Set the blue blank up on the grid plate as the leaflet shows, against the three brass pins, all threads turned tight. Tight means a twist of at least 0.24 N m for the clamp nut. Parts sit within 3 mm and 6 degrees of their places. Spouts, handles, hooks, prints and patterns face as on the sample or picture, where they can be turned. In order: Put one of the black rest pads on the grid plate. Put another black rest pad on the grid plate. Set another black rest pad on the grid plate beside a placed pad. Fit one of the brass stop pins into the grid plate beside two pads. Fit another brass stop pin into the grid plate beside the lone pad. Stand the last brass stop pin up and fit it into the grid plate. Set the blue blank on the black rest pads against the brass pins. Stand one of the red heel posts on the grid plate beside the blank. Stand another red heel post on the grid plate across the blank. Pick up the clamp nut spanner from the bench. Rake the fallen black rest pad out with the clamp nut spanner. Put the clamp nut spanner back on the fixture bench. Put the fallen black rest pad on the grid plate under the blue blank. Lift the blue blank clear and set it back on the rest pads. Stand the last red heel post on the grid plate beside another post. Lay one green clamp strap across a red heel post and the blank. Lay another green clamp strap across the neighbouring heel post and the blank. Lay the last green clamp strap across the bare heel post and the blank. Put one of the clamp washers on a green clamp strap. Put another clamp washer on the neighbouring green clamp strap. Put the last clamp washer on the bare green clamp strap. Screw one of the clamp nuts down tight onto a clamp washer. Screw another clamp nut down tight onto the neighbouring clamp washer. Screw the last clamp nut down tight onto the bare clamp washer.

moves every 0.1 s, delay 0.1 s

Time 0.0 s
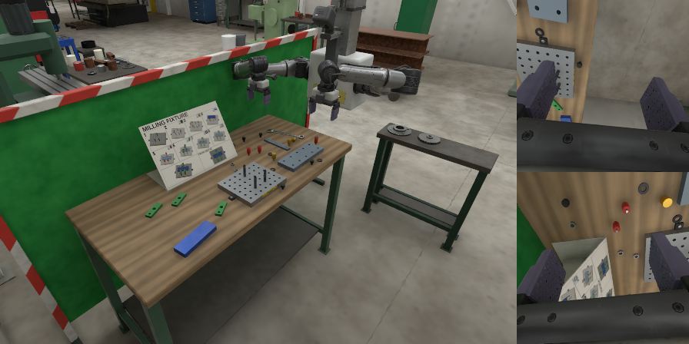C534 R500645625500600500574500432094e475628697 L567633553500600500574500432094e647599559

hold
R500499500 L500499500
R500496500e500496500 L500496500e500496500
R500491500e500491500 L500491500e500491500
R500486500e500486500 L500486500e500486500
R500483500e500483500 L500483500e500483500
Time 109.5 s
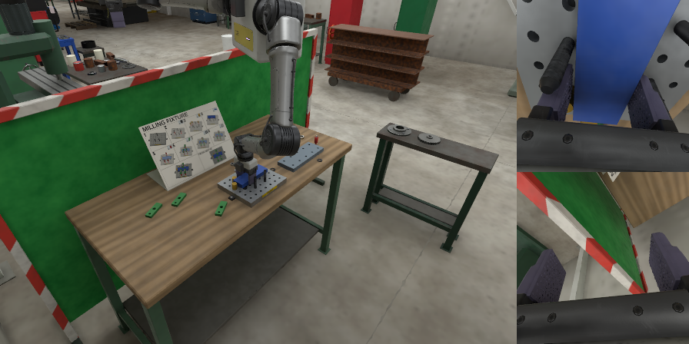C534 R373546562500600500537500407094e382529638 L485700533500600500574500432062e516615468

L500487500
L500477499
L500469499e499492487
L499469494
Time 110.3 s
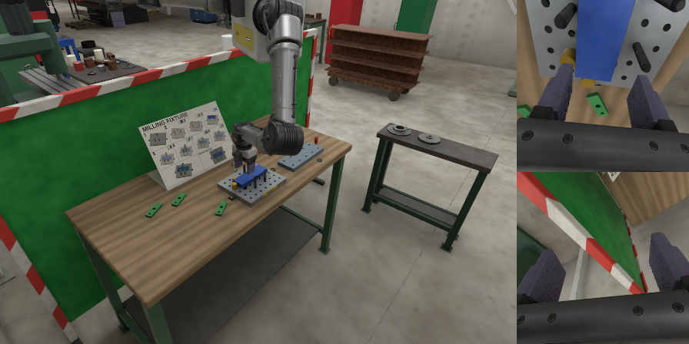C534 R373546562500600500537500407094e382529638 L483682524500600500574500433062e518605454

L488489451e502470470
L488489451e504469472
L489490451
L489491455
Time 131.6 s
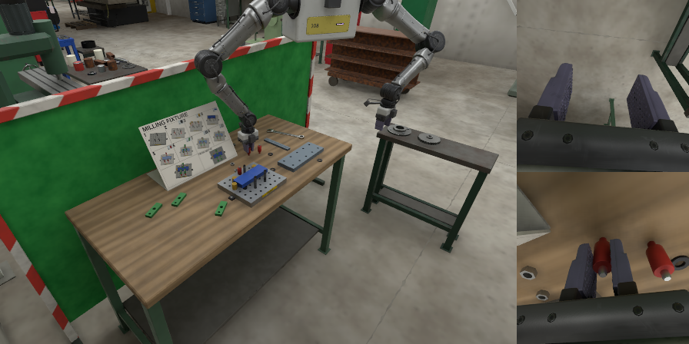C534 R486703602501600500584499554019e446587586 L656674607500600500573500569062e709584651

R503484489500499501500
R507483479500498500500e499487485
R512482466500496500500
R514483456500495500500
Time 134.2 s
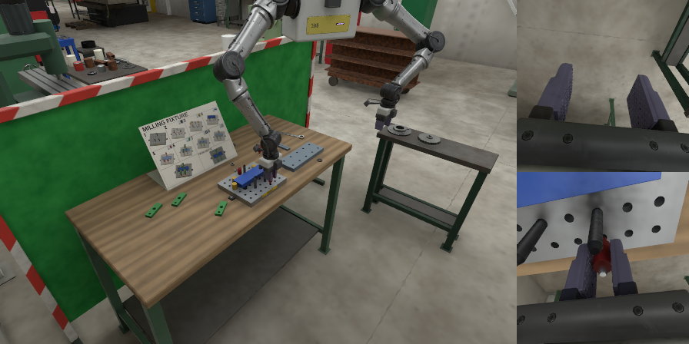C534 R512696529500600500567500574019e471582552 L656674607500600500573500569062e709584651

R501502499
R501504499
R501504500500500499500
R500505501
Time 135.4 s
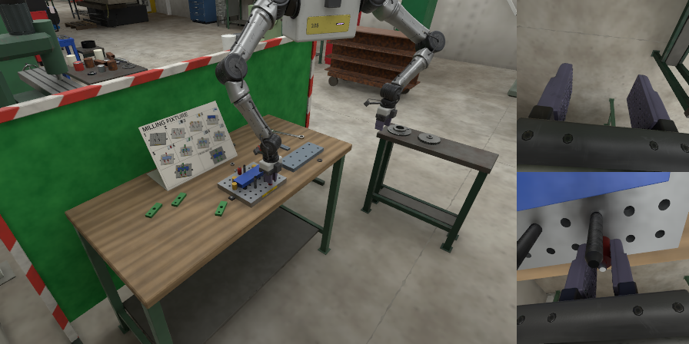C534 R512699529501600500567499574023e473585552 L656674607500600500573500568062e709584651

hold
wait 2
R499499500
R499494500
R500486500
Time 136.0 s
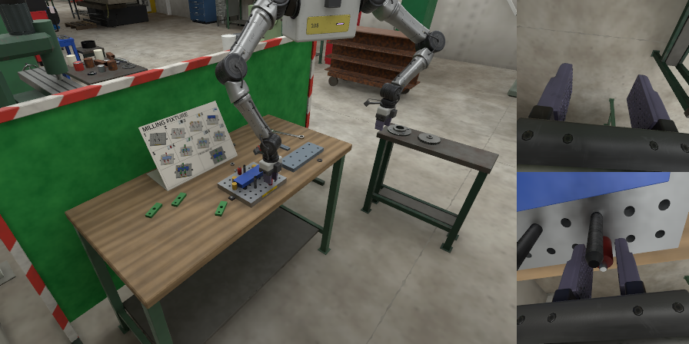C534 R512698529501600500567499574028e473584552 L656674607500600500573500569062e709584651

R500473500
R500462500
R499457499500500501500
R500459500
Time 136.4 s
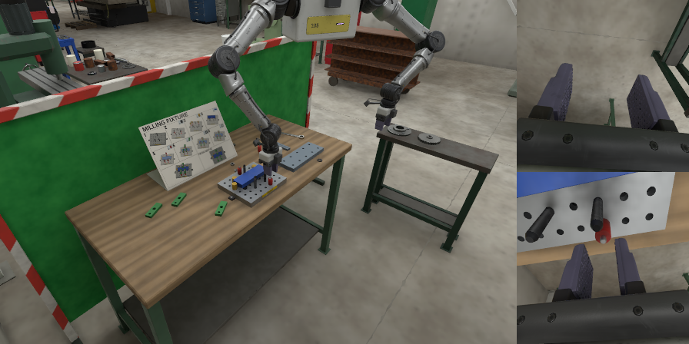C534 R512684529500600500567500574028e464575552 L656674607500600500573500568062e709584651

R501469500e487480499
R500481500
R500491500
hold
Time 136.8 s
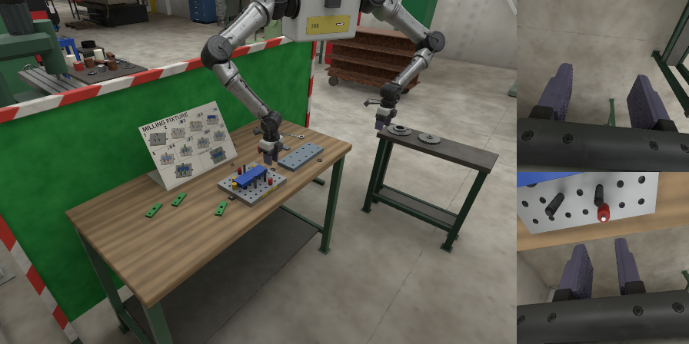C534 R512674529500600500567500574028e460569552 L656674607500600500573500569062e709584651

hold
hold
B501499502
B502497508
B504492516
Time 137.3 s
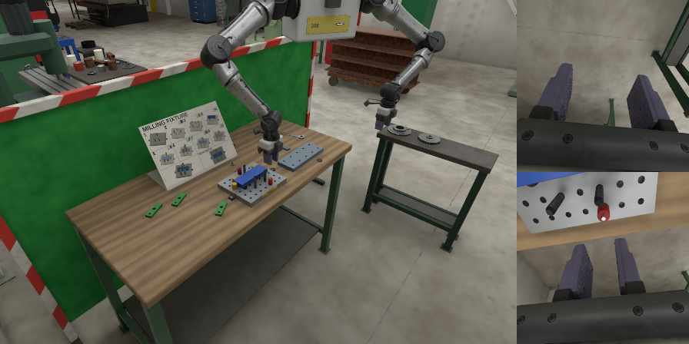C534 R512674528500600500567500575028e461569550 L656674607500600500572500569062e709584652

R500500500 B507488524
B510483533
B511478541
B513474548
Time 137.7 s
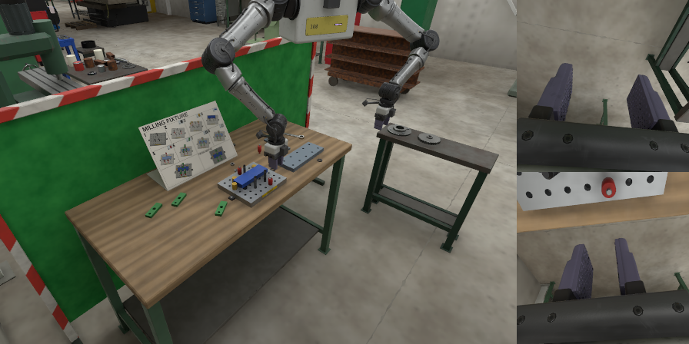C534 R519674517500600500559500581028e465569535 L654674610500600500565500576062e702584659

B514470555
B514465561
R499500501 B514460567
B514455572
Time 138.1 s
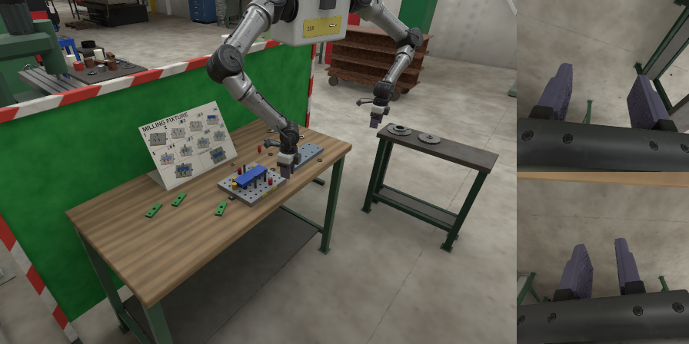C534 R530674499500600500544500590028e474569507 L647674614500600500551500586062e685584671

B512451576
B510448578
B507446580
B504445582
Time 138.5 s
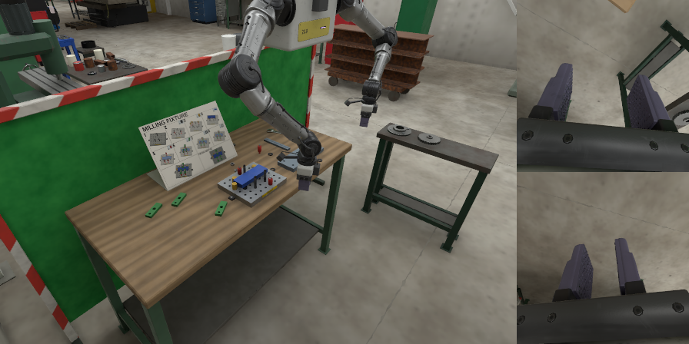C534 R546674480500600500522500598028e489569474 L632674619500600500529500596062e656584684

B501444583
B497444582
B493445581
B490448579
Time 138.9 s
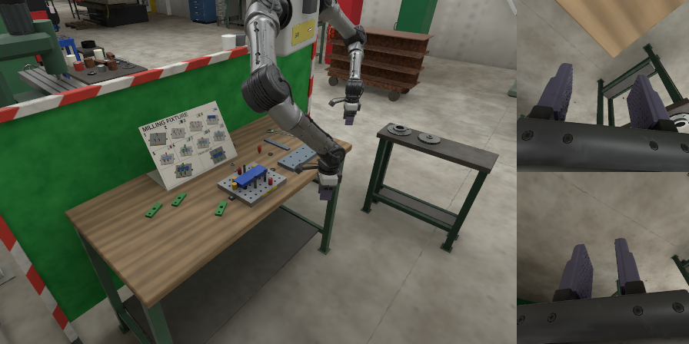C534 R561674468500600500497500600028e508569449 L610674624500600500505500600062e618584693

B488452576
B486455572
B485460567
B485464562
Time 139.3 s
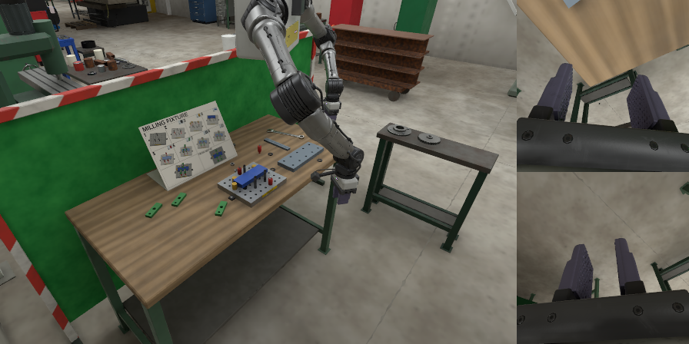C534 R573674464500600500475500597028e526569434 L587674627500600500483500598062e579584696

B485469555
B485474549
B487480541
B489484534
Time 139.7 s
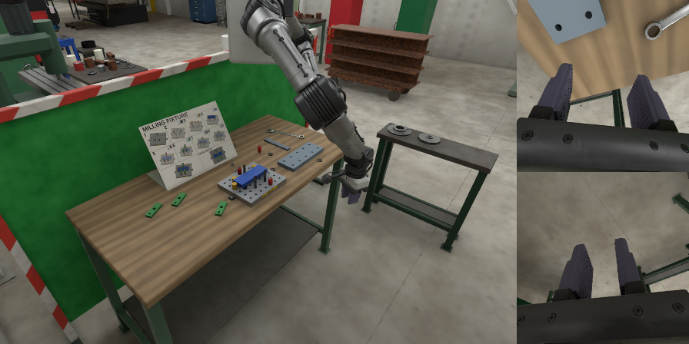C534 R580674466500600500461500592028e538569428 L569674629500600500468500595062e551584696

B492488526
B494492517
B497496508
hold
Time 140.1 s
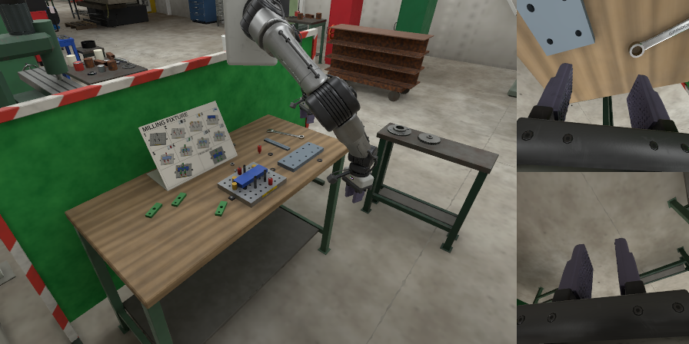C534 R583674467500600500455500590028e543569427 L562674630500600500463500593062e541584695

hold
hold
hold
hold
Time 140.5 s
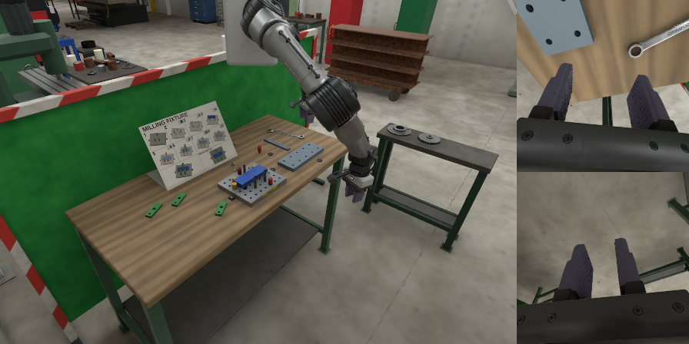C534 R583674467500600500456500590028e543569427 L563674630500600500463500593062e541584695

L500495501
L498491502500501500472
L495495507500505500500
L491504513500511500500
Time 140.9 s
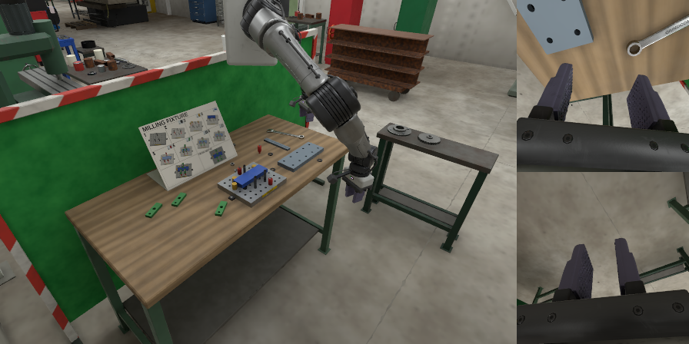C534 R583674467500600500456500590028e543569427 L562672631500600500465500594057e540582697

L485516520500518500500
L480526526500522500500
L477532529500525500500
L477534531500526500500
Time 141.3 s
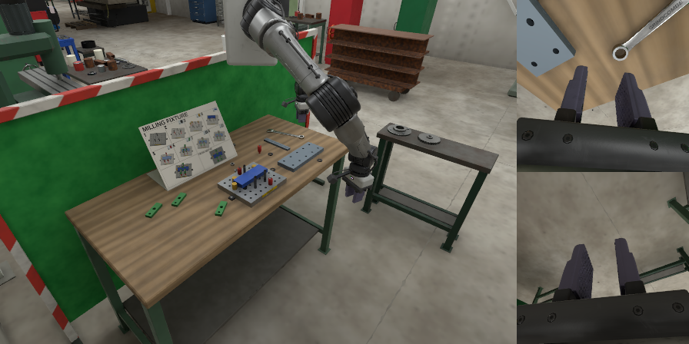C534 R583674467500600500456500590028e543569427 L554682641500600500496500600034e537580699

L476535532500527500500
L477534532500527500500
L479531528500525500500e499505497
L482527524500521500500e501506496
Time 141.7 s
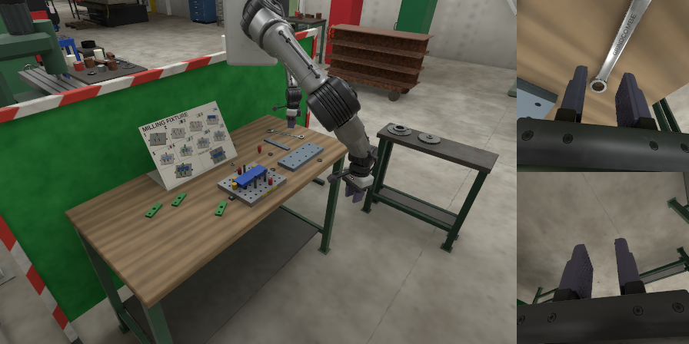C534 R583674467500600500456500590028e543569427 L544696655500600500535500594034e534582699

L489521515500513500500
L495515506
L499508501
hold
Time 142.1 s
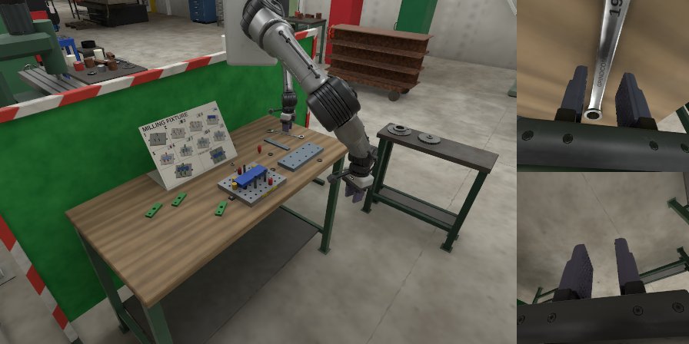C534 R583674467500600500456500590028e543569427 L541703659500600500546500589034e534585697

hold
hold
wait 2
L501500500
L502500500
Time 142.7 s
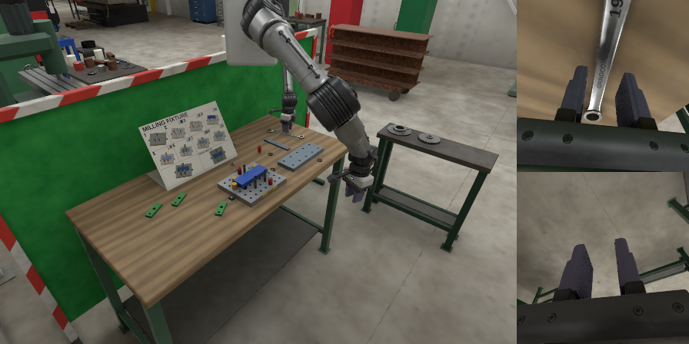C534 R583674467500600500456500590028e543569427 L541703659500600500546500589034e535585697

hold
hold
hold
L499504499500500499496
L499508499
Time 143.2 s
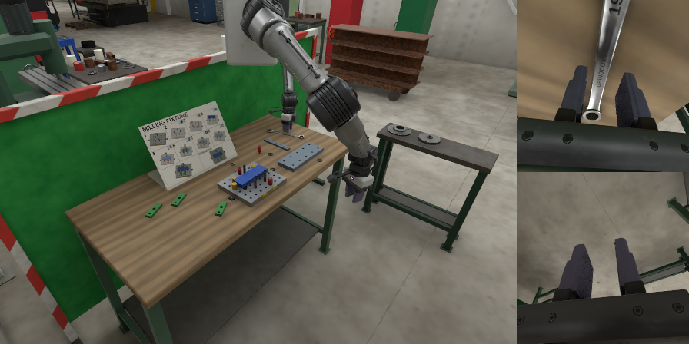C534 R583674467500600500456500590028e543569427 L542704659500600500546500589034e534586696

L498511499
L499513500
L499512500
L500509500
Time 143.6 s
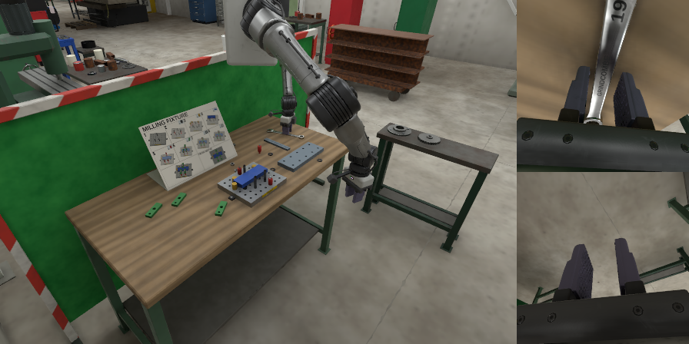C534 R583674467500600500456500590028e543569427 L541709658500600500546500589030e534590694

L501505500
L500502500
hold
L500500500500500500470
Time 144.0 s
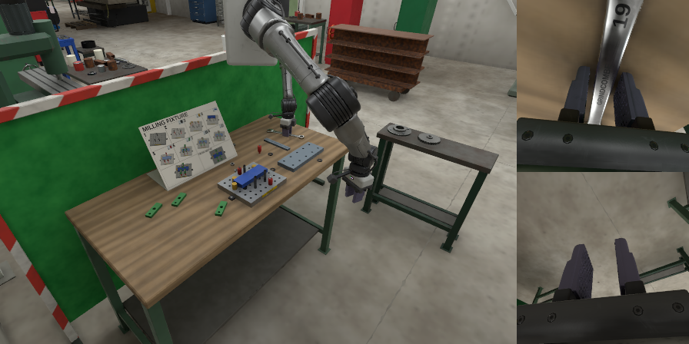C534 R583674467500600500456500590028e543569427 L541711658500600500546500589030e534591693

hold
L500500500
hold
hold
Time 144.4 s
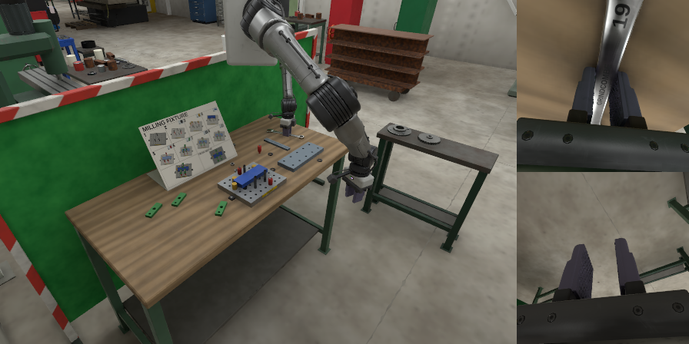C534 R583674467500600500456500590028e543569427 L541711658501600500546500589020e534591693

hold
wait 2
R499497506501501501512 L500493500
R498492513502501502500 L500485500
R498486525504502503500 L501473501
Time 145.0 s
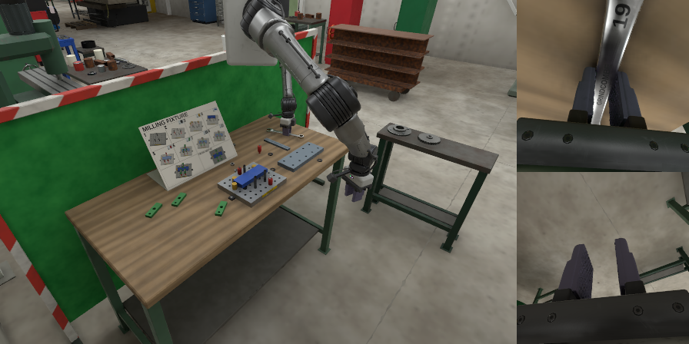C534 R583672470499600501456498590032e543568427 L541708658501600500546500589019e534588695

R496480535506504504500 L501462500
R495475544507505505500 L503459496
R494473547508505506500 L505463492500497500500e502477513
R495472548508505506500e513498507 L508471488500488500500
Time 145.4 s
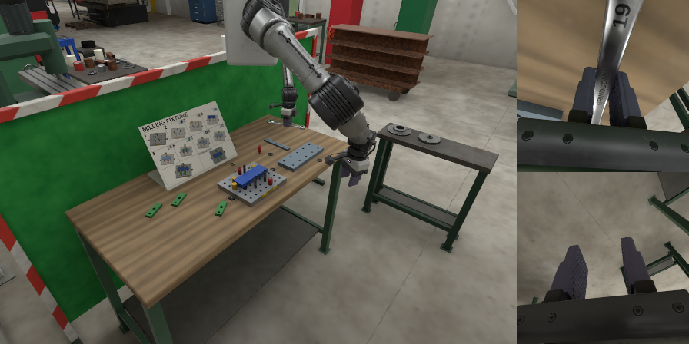C534 R581662487492599512463486592040e546568428 L542691657501600500544500590019e533578702

R495472548508505506500e515498509 L509477487500480500500
R494472548508504506500e515500510 L509481484500477500500
R494473548508504507500e515503511 L511483482499476500500
R495472548509505506500e516502512 L512484480499476500500
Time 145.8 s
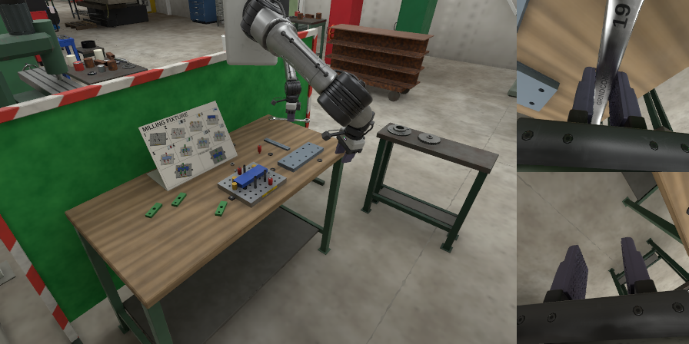C534 R578650508484596524471472592040e552568433 L546683650501600500513500599019e533575703

R495472549509505506500e516503513 L513483480500476500500
R494471548508505506500 L513483478500476500500
R494472548508505507500 L513484479500476500500
R495472548508505506500 L513484479500476500500
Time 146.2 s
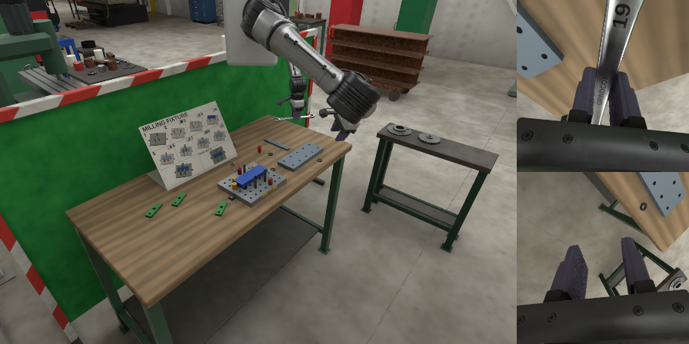C534 R576638529478590537481459589040e560570439 L552675641501600500476500597019e534577701

R494472549508505506500 L513484479500476501500
R494471548509505506500e519504522 L512483479499477501500
R495471548509505506500 L512483479497478502500
R496471548508505506500 L511484479492480505500
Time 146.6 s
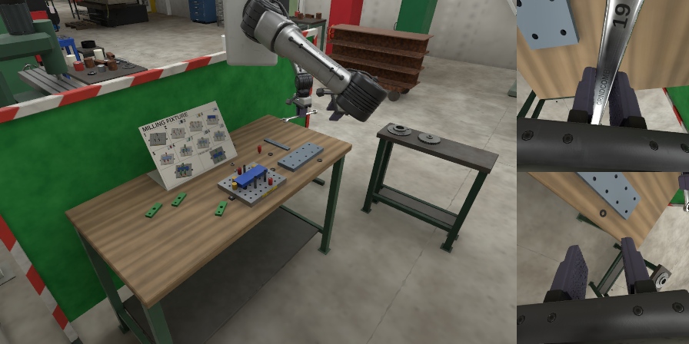C534 R573625550473583549492447585040e568572449 L557668632499600498444501583019e536580699

R495472548508505506500 L511485479487483507500
R495473545508504505500 L510485480485484508500
R495476539507504505500 L510484479484484509500
R497483528505503504500 L511484479484484509500
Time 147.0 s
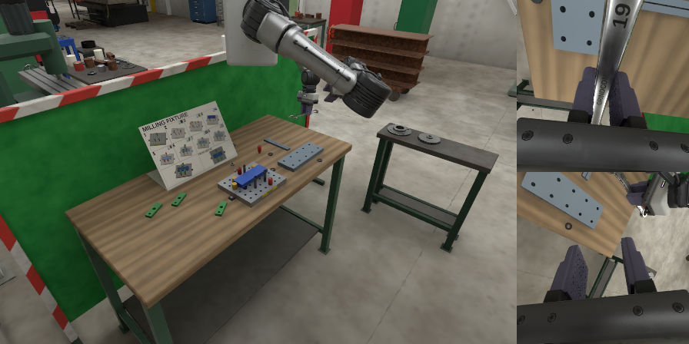C534 R571614569471575560502438579040e575575461 L562662622490597476424508565019e537579700

R498490517503502502500 L511484479485484509500
R499496507502501501500 L511483478485483509500e504496501
R500499502 L511483478484483508500
L512483479484484508500
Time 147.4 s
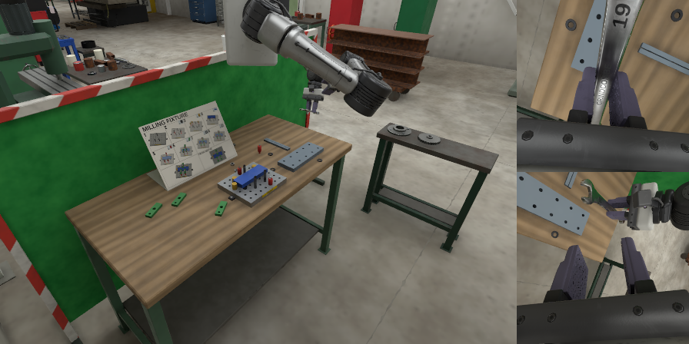C534 R571611574470572563505436576040e576576464 L567655613487587452409509541019e539578700

L512483479484484509500
L512483479485484509500
L511483480485484508500
L509486483487486507500
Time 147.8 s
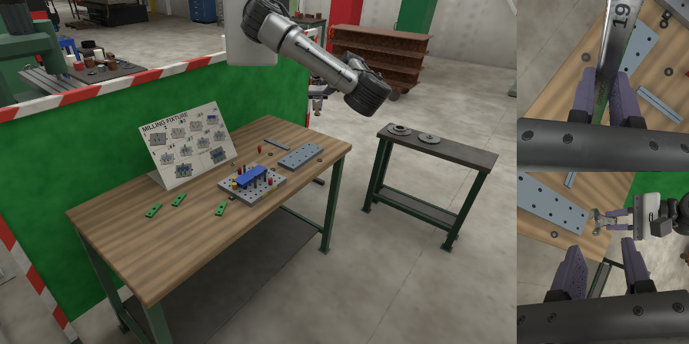C534 R571611574470572563505436576040e576576464 L572647604491572431401504516019e538579699

L507490488491490505500
L504494494495495503500
hold
hold
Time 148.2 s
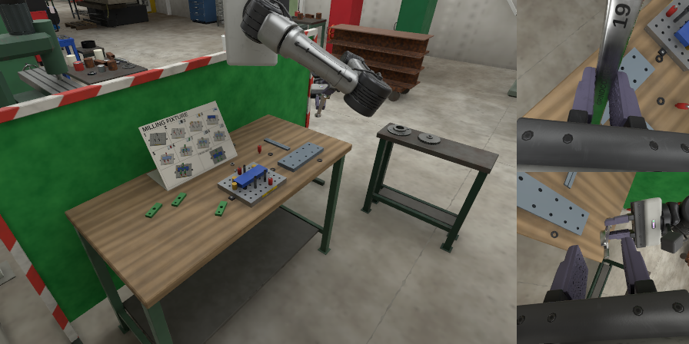C534 R571611574470572563505436576040e576576464 L574644601494565424400499507019e538580699

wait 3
R500502502500500500490
R500506505
R501513510
R501517514e503507514
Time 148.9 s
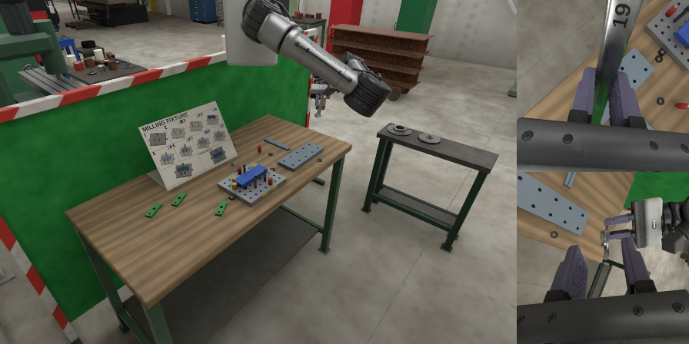C534 R571613575470572563505436576040e576578466 L574645601494565424400499507019e538580699

R501519516
R501518516
R501517514
R501515512
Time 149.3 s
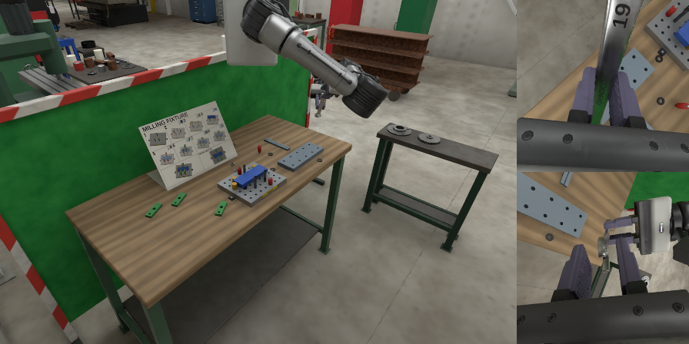C534 R571621582470572563505436576030e577582473 L574645601494565424400499507019e538580699

R501512510
R500508507
hold
hold
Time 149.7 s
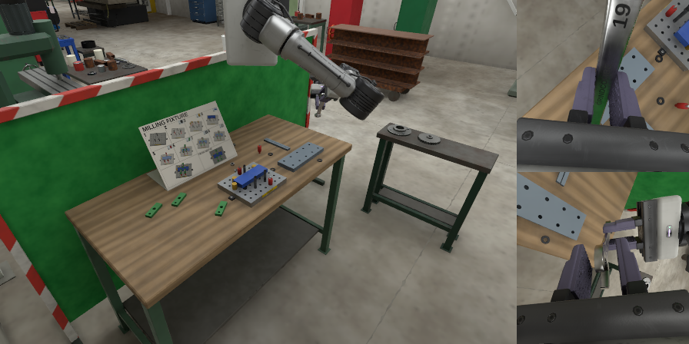C534 R571625586470572563505436576030e576584476 L574645601494565424400499507019e538580699

R501500500500500500470
hold
R500500500
hold
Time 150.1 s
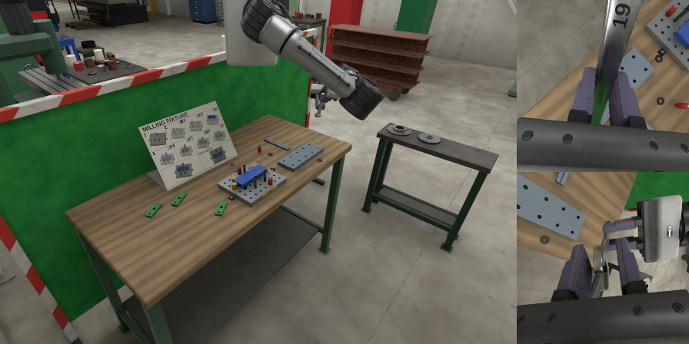C534 R572625586470572563505436576023e576584476 L574645601494565424400499507019e538580699

hold
hold
hold
hold
